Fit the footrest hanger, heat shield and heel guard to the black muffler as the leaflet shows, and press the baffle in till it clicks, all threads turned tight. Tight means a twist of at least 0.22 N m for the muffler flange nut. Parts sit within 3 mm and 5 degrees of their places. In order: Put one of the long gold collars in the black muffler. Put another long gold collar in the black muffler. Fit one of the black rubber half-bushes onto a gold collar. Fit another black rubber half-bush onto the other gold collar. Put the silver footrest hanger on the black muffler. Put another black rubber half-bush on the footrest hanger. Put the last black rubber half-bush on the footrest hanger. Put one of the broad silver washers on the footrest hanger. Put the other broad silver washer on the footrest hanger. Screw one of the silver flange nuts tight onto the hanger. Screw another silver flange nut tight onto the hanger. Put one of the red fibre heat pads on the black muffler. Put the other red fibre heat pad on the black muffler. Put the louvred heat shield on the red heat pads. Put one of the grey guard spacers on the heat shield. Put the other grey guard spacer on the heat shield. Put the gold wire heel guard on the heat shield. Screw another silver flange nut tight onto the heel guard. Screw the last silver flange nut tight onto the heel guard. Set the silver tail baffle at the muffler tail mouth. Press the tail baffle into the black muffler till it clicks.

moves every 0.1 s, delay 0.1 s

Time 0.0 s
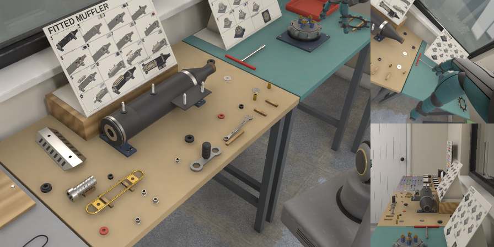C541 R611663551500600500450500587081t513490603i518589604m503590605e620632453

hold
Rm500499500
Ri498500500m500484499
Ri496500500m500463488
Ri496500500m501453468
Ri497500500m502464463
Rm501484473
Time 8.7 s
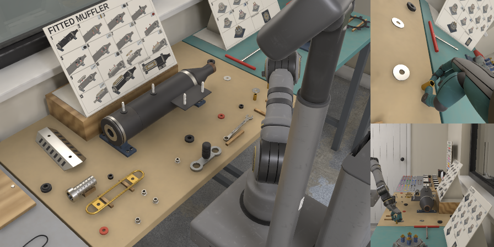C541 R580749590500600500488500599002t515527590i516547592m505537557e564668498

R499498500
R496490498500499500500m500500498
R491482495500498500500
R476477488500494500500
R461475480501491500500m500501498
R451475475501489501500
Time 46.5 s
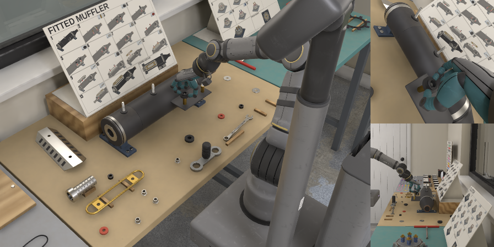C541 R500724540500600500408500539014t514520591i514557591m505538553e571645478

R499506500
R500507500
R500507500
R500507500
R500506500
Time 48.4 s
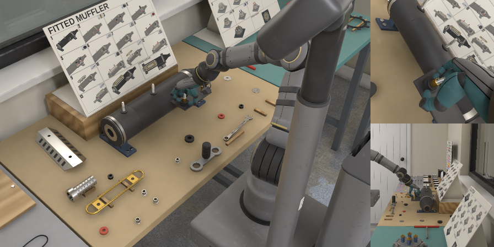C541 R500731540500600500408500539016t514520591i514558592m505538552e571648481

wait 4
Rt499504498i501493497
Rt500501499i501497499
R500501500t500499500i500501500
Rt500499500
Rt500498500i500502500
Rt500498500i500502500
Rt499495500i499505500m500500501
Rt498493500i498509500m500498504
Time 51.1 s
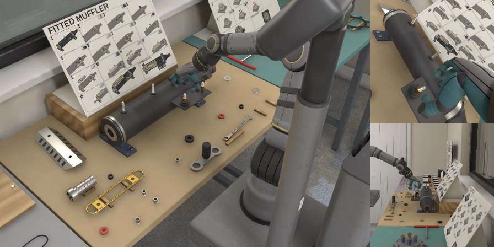C541 R500718540500600500408500539028t513511590i513567591m505537562e571644476

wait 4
R500500501
hold
hold
R500500500
hold
hold
Rt509504503i500505502m500500503
Rt531520502i501524505m499505521
Rt543538493i504540500m498538542
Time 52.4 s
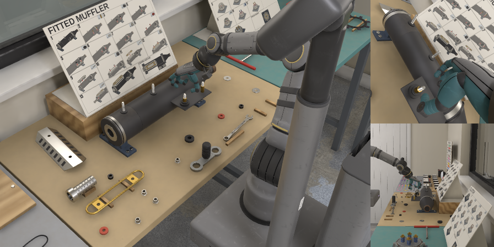C541 R500718540500600500408500539028t518513592i513570593m505537565e571644476

Rt536552480i508541492m498583525
Rt511555471i507526489m500586499
Rt491543475i506512491
Rt491524483i503506495
Rt494508495i502500500m500499501
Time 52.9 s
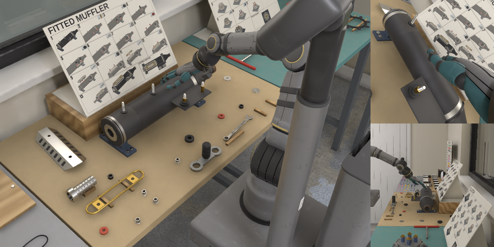C541 R500718540500600500408500539028t555581565i521617585m504626589e571644476

Rt496496507i502493506m500461519
Rt489488515i502483514m500419505
Rt481484515i502481513m501415465
Rt481488510i501485509m501447449
Rt486492503i500491505
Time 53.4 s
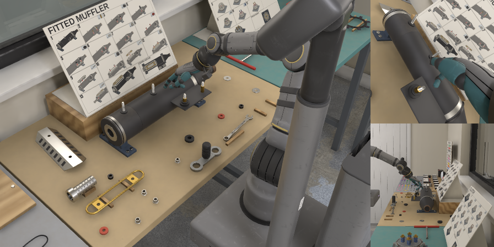C541 R500718540500600500408500539000t538572578i524601598m504538579e571644476

Rt492498499i500494503
Rt497498499m500500495
Rt499498501
Rt500497501 B500495500
Rt500498501 B501487500
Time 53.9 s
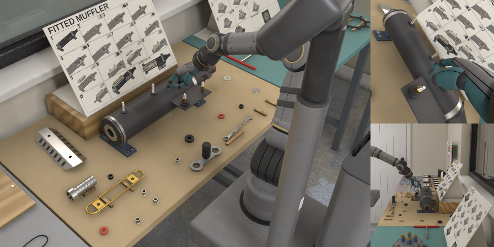C541 R500718540500600500408500539000t527567579i524593602m504534554e571644476

B501476500
B501466500
B501458500
B502450499
B502443499
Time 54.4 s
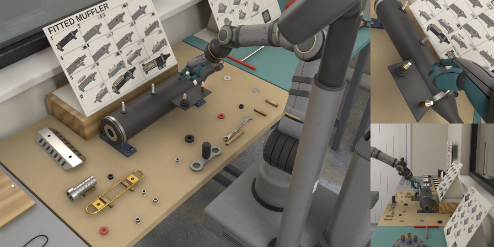C541 R511718553500600500408500539000t528566579i524593602m504534553e580644487

B502438500
B503435500
B503433499
B502432499
B502433500
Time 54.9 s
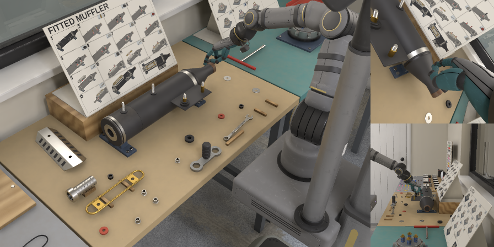C541 R533718580500600500408500539000t528566579i524593602m504534553e602644512

B503436500
B503441499
B502447499
B501454500
B501463500
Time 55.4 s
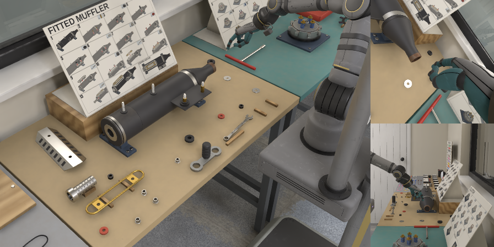C541 R555718605500600500408500539000t528565579i524593602m504534553e624644538

B501472500
R498500499500500500500 B501482500
B500492500
hold
hold
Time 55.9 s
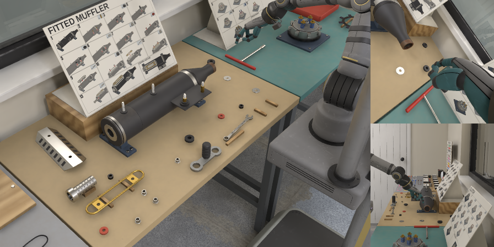C541 R562718613500600499408500539000t528565579i524593602m504534553e632644548

R500499500
hold
hold
hold
R482506503
R464513505500500501500
